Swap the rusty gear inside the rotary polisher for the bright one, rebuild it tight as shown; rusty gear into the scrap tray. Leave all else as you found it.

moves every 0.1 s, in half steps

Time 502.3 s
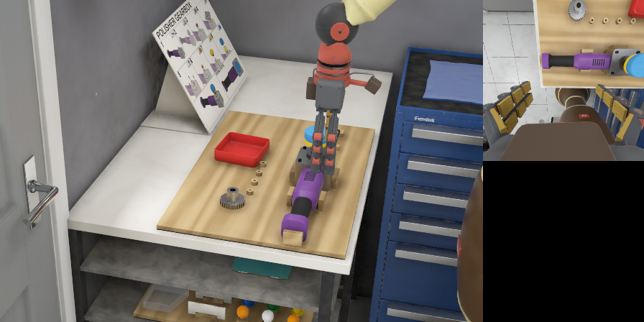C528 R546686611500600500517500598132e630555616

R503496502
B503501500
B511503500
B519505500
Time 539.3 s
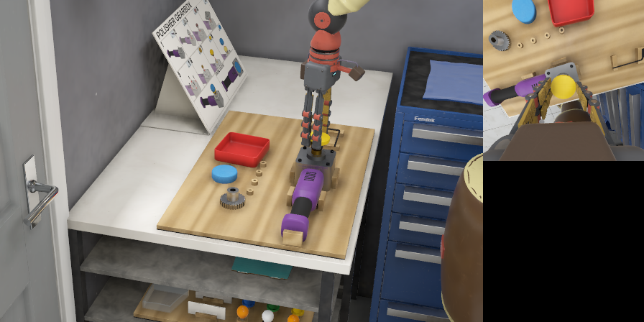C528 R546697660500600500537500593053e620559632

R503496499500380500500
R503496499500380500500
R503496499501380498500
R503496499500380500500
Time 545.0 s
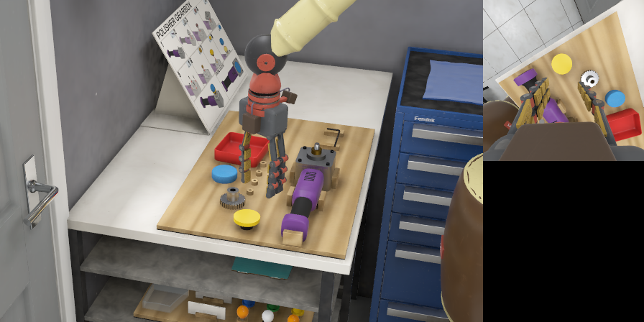C528 R515703620499600500426500567065e598568619

R576440593501564498500
R579452600501568498500
R579468603501570498500
R581484604499570497500
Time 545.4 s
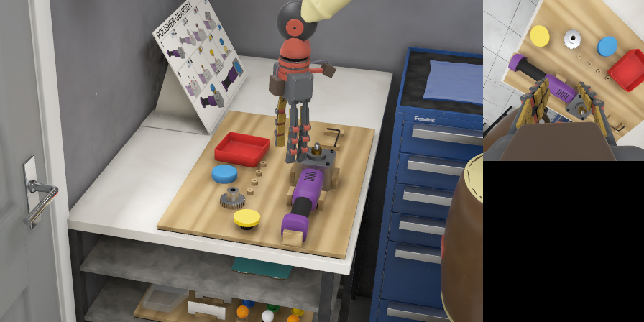C528 R530693639499600500464500593065e613560626

R576506596499566497500
R568526586501560498500
R555542566502546497500
R539546546504532498500
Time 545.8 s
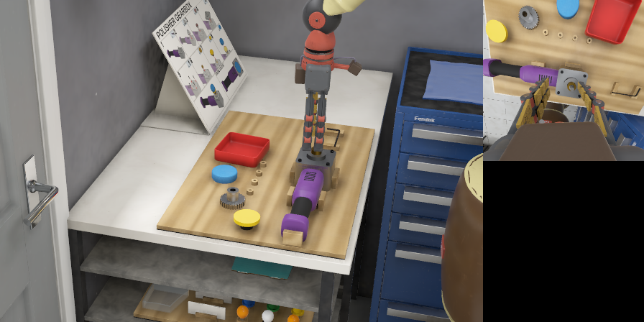C528 R543697656499600499505501600065e618559632

R523540527503518499500
R511528512
R507514504500504500500
R504504500
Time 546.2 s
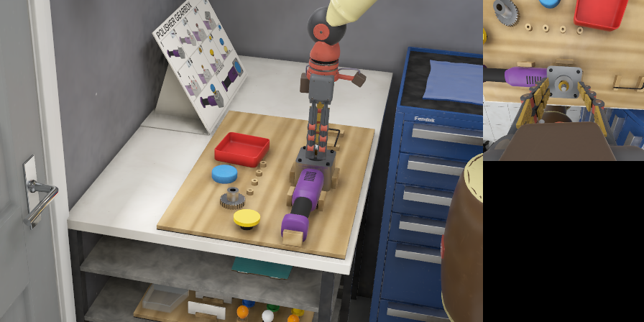C528 R546704660500600500513500599065e616561634

hold
hold
R502498501500498500460
R502498501500500500460
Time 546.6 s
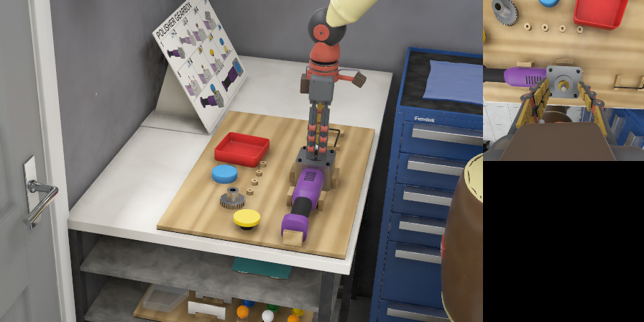C528 R546704660500600500513500599065e616561634

R502498501500500500460
hold
hold
R503496499502500501460
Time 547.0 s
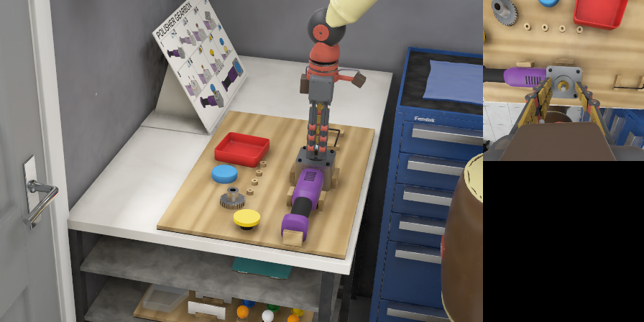C528 R546704660500600500513500599049e616561634

R503496499502500501460e487498501
R503496499500500500460e489500502
R502498501500500500464e488502504
R502498501500500500500e492504502
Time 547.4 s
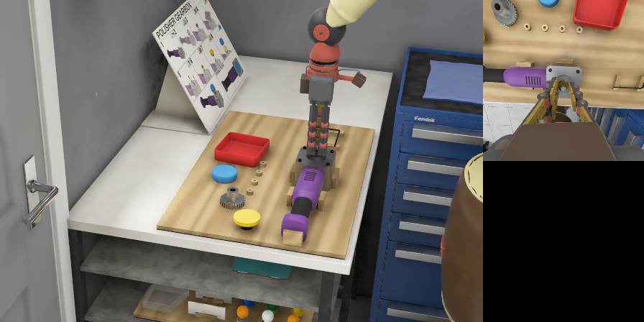C528 R546704660500600500513500599023e615561634

Re492504502
hold
hold
hold
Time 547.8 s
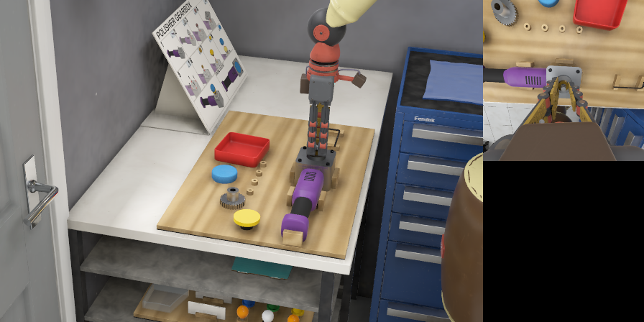C528 R546704660500600500513500599022e615561634

R503494499
R503488499
R502476501
R500462500
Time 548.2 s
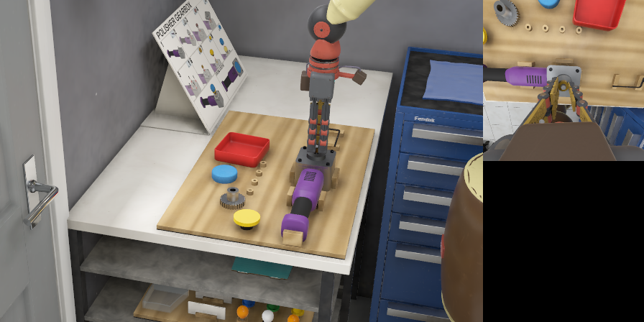C528 R546701660500600500513500599022e616560634

R503452502500502500500
R507444507500504500500
R516448520500512500500
R525460535500520500500
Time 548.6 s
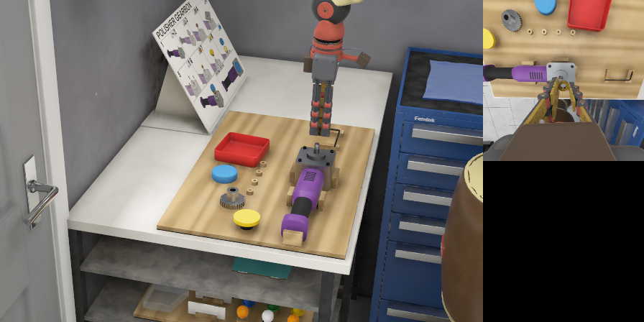C528 R548692662500600500519500598022e623556632

R539486551498530499500
R546512565500538500500
R553542569501542498500
R552564567501540498500
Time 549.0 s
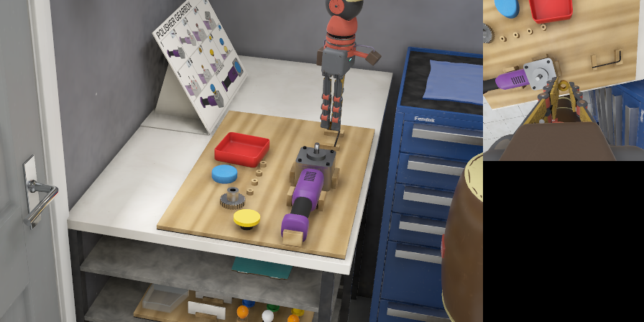C528 R557696675500600499544501590022e625556636

R546580555501534498500
R534584540503526499500
R523578524503518499500
R513564513502510501500
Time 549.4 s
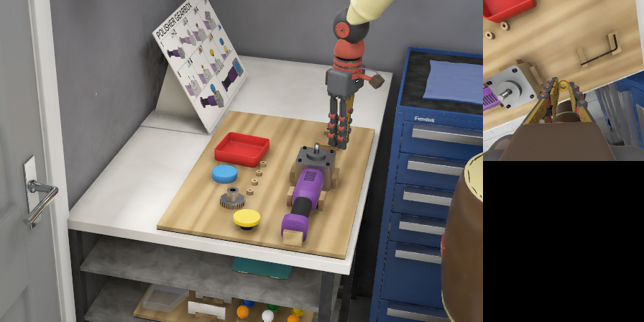C528 R563712683501600499558500581022e619563645

R508550505
R506538502
R504528498
R502522497
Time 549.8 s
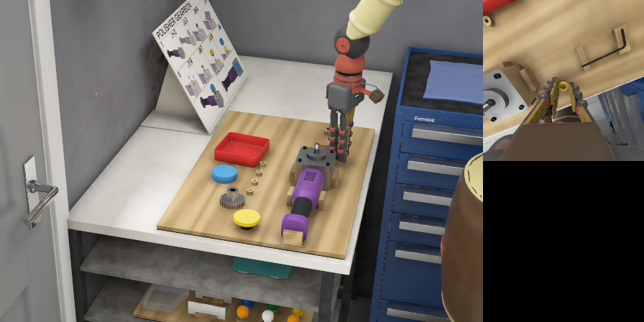C528 R564721684500600500559500581022e614567649

R501514498
R501508498
R501502498
hold
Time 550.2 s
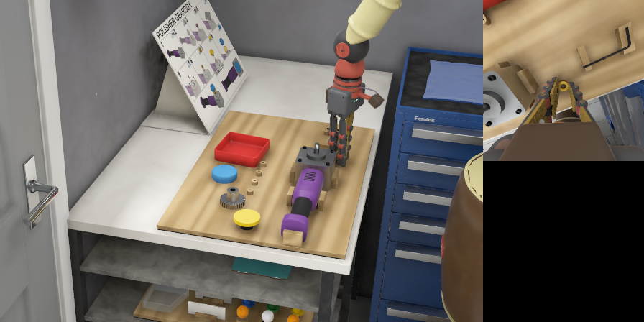C528 R563723684500600500559500581022e613568650

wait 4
R501498498
hold
hold
R501498498500500500510
hold
hold
hold
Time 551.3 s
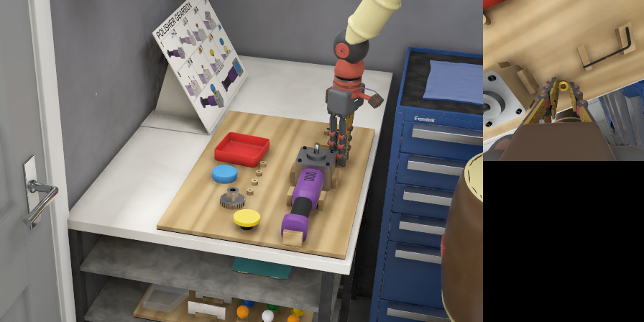C528 R563723684500600500559500581025e613568650

hold
hold
R502492497
R501486498
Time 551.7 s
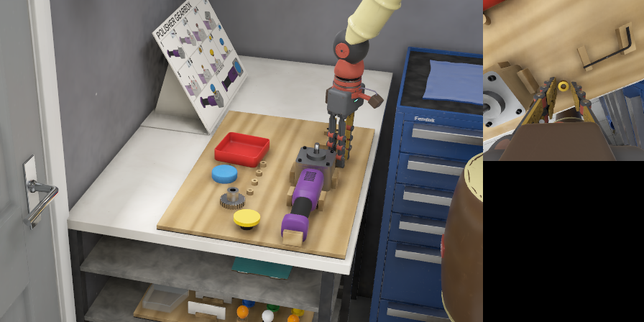C528 R563723683500600500559500581032e613568650

R498470496
R495450492500502500500
R486428484502506501500
R478414474500508500500
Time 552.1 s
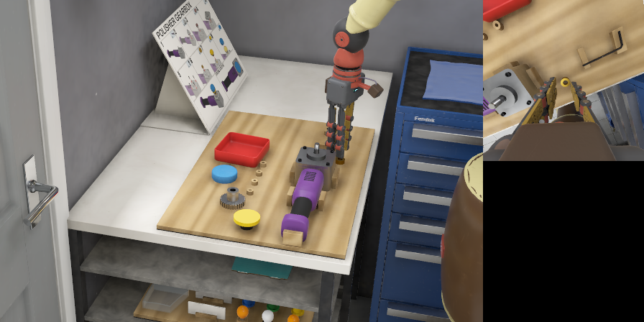C528 R562714682500600500560500580032e617564646

R465410461500510500500
R453412451500514500500
R442424439498518499500
R433438434498520499500
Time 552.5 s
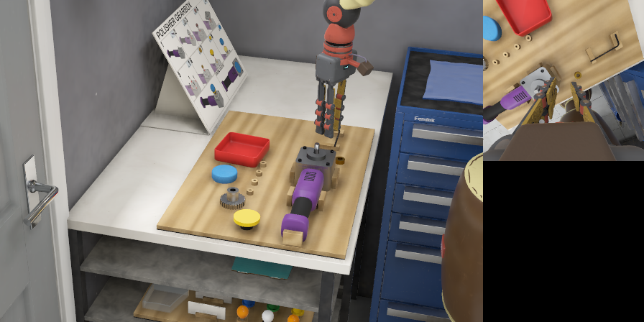C528 R553697673500600501568500574032e622558637

R433464431498520499500
R436490433498520499500
R445516441499516502500
R458536454499512502500
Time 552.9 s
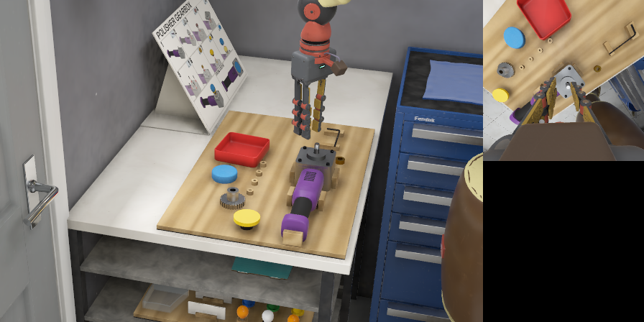C528 R540694660501600501577499564032e616559633

R474544469499508502500
R488544485
R496534495499502502500
R501522498
